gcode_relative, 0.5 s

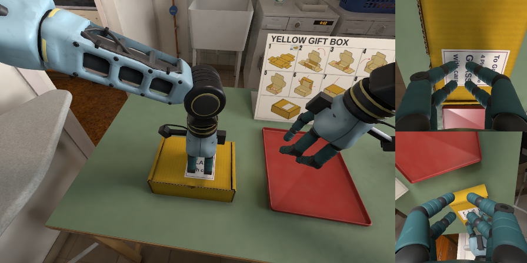R 386 -155 200, 17 26 -95, -93 35 -7, 17, tips 19 -17 131, 19 16 131, -19 17 131, -19 -17 131. L 389 37 97, 3 0 -100, 100 3 3, 12, tips 19 14 131, 19 -14 131, -19 -14 131, -19 14 131. Base. Head 8 47. Camera 132 9 493, 67 10 -73, 14 -99 0

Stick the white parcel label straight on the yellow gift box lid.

T1 G91 G1 X-0.2 Y0.3 Z0.1 A0.0 B0.0 C0.0 S17.6
T2 G91 G1 X-5.2 Y0.2 Z-11.3 A0.0 B0.0 C0.0 S12.0
